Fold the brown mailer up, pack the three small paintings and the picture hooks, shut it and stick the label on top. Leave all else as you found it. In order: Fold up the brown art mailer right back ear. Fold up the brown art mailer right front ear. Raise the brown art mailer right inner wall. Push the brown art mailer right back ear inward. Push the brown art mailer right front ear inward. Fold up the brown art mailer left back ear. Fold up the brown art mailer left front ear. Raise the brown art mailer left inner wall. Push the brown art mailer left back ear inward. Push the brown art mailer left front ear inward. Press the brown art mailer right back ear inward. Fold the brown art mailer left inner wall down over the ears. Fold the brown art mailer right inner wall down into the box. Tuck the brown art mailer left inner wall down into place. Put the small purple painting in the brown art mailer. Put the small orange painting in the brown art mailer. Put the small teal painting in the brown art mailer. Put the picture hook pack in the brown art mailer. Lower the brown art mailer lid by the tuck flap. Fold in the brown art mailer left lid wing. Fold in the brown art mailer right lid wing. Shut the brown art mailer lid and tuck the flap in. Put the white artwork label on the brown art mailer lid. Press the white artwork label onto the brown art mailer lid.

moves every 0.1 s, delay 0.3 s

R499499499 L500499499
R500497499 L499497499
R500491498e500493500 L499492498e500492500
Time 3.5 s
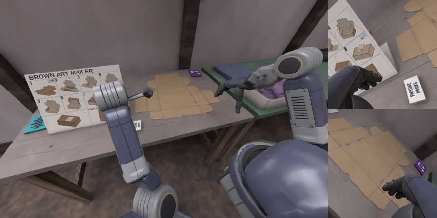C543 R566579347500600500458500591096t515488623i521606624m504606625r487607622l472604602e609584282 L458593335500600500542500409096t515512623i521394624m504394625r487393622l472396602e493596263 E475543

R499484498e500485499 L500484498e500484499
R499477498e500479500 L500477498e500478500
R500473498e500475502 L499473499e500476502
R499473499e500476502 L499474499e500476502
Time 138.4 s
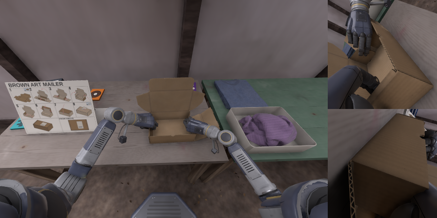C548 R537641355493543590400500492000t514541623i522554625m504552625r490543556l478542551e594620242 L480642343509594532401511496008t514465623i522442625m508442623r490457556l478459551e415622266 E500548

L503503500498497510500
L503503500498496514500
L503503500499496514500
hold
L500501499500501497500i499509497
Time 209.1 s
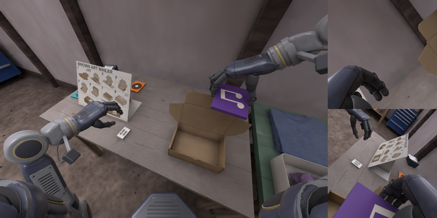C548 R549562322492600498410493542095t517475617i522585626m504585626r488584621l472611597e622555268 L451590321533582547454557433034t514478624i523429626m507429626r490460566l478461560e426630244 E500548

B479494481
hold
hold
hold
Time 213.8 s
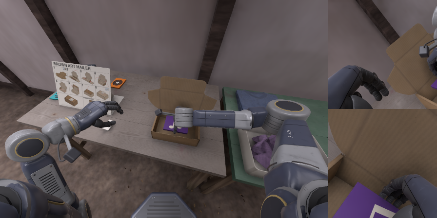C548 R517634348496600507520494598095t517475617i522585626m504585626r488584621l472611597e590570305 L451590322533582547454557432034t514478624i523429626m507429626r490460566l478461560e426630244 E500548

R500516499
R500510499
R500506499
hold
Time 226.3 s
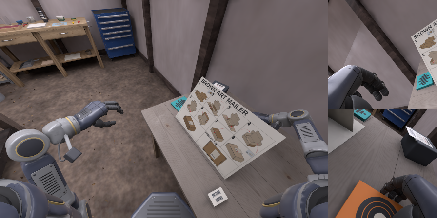C548 R626651352488599501455493589096t515480619i523594625m503596624r487595623l472611598e615593260 L451590322533582547454557432034t514478624i523429626m507429626r490460566l478461560e426630245 E500548

Ri500488500m501491500r500494499
Rm501490500r500494499
Rt499505502m501490500r500494499
R500499499i500491500r500494499
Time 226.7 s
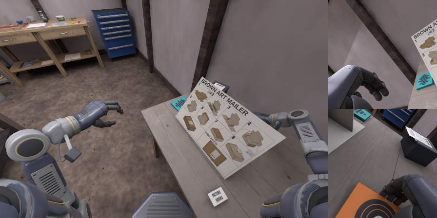C548 R626650352488599501455493589096t515477618i522588626m503589626r487589622l472611598e616593260 L451590322533582547454557432034t514478624i523429626m507429626r490460566l478461560e426630245 E500548

R500496499
R499491499
R499479500
R499466499
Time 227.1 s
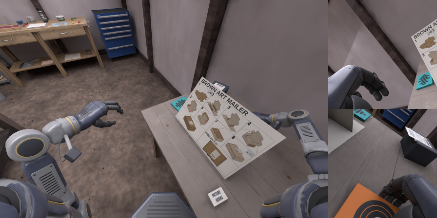C548 R626650352488599501455493589096t517475617i522585626m504585626r488585621l472611598e616593260 L451590322533582547454557432034t514478624i523429626m507429626r490460566l478461560e426630245 E500548

R495454498500499500500
R490446498500498500500e511478495
R485442497500496500500e511474495
R481442495500495500500e510474497
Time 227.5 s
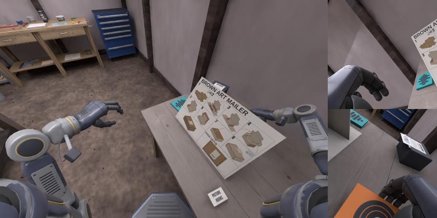C548 R626640352488599501455494589095t517475617i523585626m504584627r488585621l472611598e617590259 L451590322533582547454557432034t514478624i523429626m507429626r490460566l478461560e426630244 E500548

R478442495500494500500e508475501
R478442495500494500500e506475503
R477442495500494500500e505474505
R477442495500494501500e504471507
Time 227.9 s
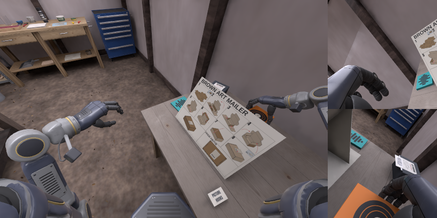C548 R619615351488599500449493586095t517475617i523585626m504584627r488585621l472611598e622580256 L451590322533582547454557432034t514478624i523429626m507429626r490460566l478461560e426630245 E500548

R476442495500494501500
R475444494500494500500
R470451493499493500500
R464460492499493500500e499480509
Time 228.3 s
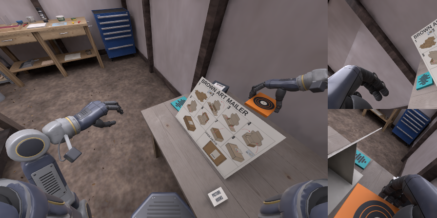C548 R609590349488599499442493581095t517475617i523585626m504584627r488585621l472611598e624568257 L451590322533582547454557432034t514478624i523429626m507429626r490460566l478461560e426630245 E500548

R455473491500494500500e499486504
R446483489500494500500e499492503
R442489488500494501500e498496507
R440491488500494501500e497496510
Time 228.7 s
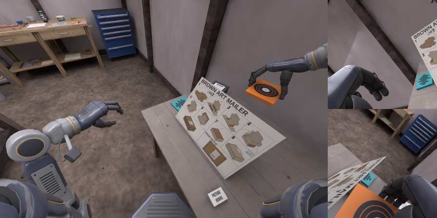C548 R596571346488599498434494575095t517475617i523585626m504584627r487585621l472611598e624558261 L451591322533582547454557432034t514478624i523429626m507429626r490460566l478461560e426630244 E500548

R440492487500494500500e496495513
R439492487500494500500e494491517
R440493487500494500500e492489520
R440493487500494501500e490487522
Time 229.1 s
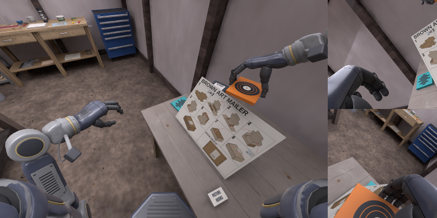C548 R570566341488599497427494568095t517475617i523585626m504584627r488585621l472611598e623555264 L451590322533582547454557432034t514478624i523429626m507429626r490460566l478461560e426630245 E500548

R443492488500494501500e488487524
R448493489500494500500e485494529
R460495491500496500500e486503527
R473496494500498501500
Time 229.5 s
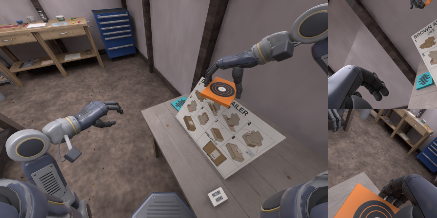C548 R544564336489599496421494562095t517475617i523585626m504584627r488584621l472611598e620550272 L451591322533582547454557432034t514478624i523429626m507429626r490460566l478461560e426630244 E500548

R488497497
R497499498
hold
hold
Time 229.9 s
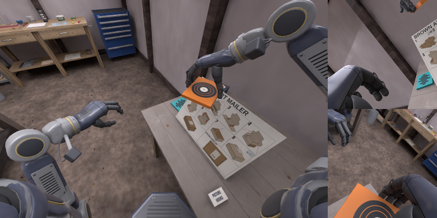C548 R529562332489599495418494557095t517475617i523585626m504584627r488584621l472611598e614548283 L451590322533582547454557432034t514478624i523429626m507429626r490460566l478461560e426630244 E500548

R500499499
hold
Re498505504
Re496512508
Re493517512
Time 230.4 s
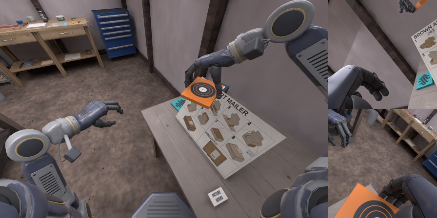C548 R529562333488599495418493557095t517475617i523585626m504584627r488584621l472611598e614548283 L451590322533582547454557432034t514478624i523429626m507429626r490460566l478461560e426630244 E500548

hold
Re497507505
hold
hold
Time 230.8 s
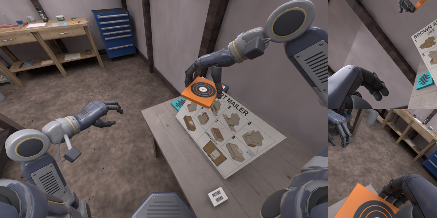C548 R529561332488599495418493557095t517475617i523585626m504584627r488584621l472611598e613553286 L451590322533582547454557432034t514478624i523429626m507429626r490460566l478461560e426630245 E500548

hold
hold
B499499499
B494497494
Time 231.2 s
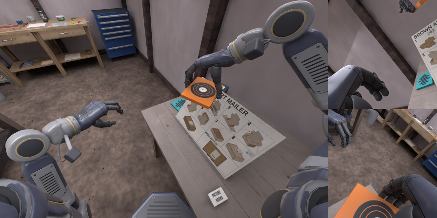C548 R529562332488599495418493557095t517475617i523585626m504584627r488584621l472611598e612555287 L451591322533582547454557432034t514478624i523429626m507429626r490460566l478461560e426630244 E500548

B487493486
B479490478
B472486470
B465483463
B459480457
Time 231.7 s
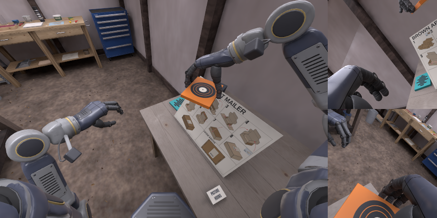C548 R529562332489599494418494557095t517475617i523585626m504584627r488584621l472611598e613555286 L451591322533582547454557432034t514478624i523429626m507429626r490460566l478461560e427630243 E500548

B453478452
B448476447
B444474442
B441473439
